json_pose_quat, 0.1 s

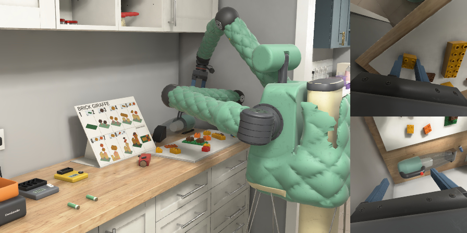R 732 -468 259, 11 14 -98, -1 99 14, 110. L 465 -442 31, 0 0 -100, 75 66 0, 31. Camera -544 1833 576, 52 -84 -18, -85 -53 0
{"right": {"position": [0.732, -0.468, 0.259], "rotation": [0.056, 0.000, 0.996, 0.068], "gripper": 0.110}, "left": {"position": [0.465, -0.442, 0.031], "rotation": [0.001, 0.409, 0.912, 0.002], "gripper": 0.031}}

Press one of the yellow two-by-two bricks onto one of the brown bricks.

{"left": {"position": [0.465, -0.441, 0.038], "rotation": [0.000, 0.413, 0.911, 0.002], "gripper": 0.023}}
